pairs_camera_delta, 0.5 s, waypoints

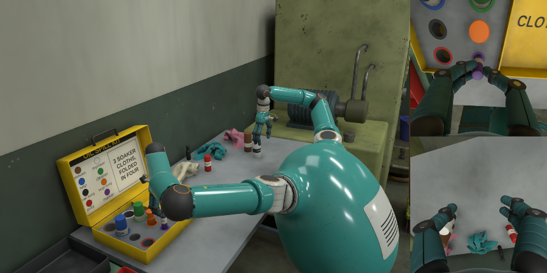R 286 11 1590, 6 93 37, -67 31 -68, 79, tips 0 -49 146, 12 47 147, -12 47 147. L -156 274 1184, 6 93 35, 53 -33 78, 10, tips 0 15 145, 12 -11 146, -12 -14 147. Base. Camera 1643, -6 -93 -37

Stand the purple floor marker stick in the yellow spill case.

R: grip=+1 thumb thumb_x=+0 thumb_y=-1 thumb_z=+0 index index_x=+0 index_y=+1 index_z=+0 middle middle_x=+0 middle_y=+1 middle_z=+0 | L: position x=+1 y=+22 z=+8 grip=-10 thumb thumb_x=+0 thumb_y=-9 thumb_z=-4 index index_x=+0 index_y=+7 index_z=-3 middle middle_x=+0 middle_y=+11 middle_z=-4
